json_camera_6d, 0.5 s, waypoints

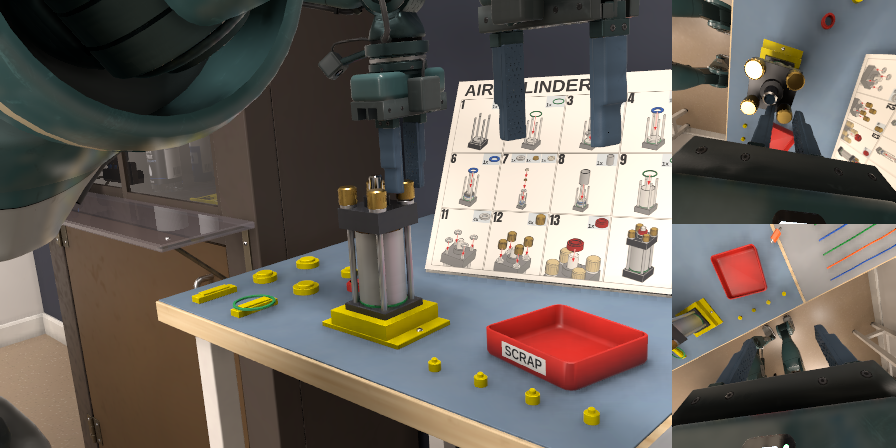R 165 -73 527, 9 97 22, 48 15 -86, 82. L 78 -51 800, 8 97 23, 70 -22 68, 26. Base. Camera 310, -8 -97 -22
{"right": {"position": [0.165, -0.073, 0.527], "rotation": [0.873, -0.187, 0.450, 0.478, 0.154, -0.865], "gripper": 0.082}, "left": {"position": [0.078, -0.051, 0.800], "rotation": [-0.710, -0.103, 0.697, 0.700, -0.217, 0.680], "gripper": 0.026}, "base": [0.000, 0.000, 0.000]}

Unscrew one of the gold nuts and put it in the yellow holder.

{"right": {"position": [0.165, -0.073, 0.527], "rotation": [0.873, -0.187, 0.450, 0.478, 0.154, -0.865], "gripper": 0.082}, "left": {"position": [0.078, -0.050, 0.801], "rotation": [0.329, -0.239, 0.913, 0.941, 0.000, -0.339], "gripper": 0.026}, "base": [0.000, 0.000, 0.000]}
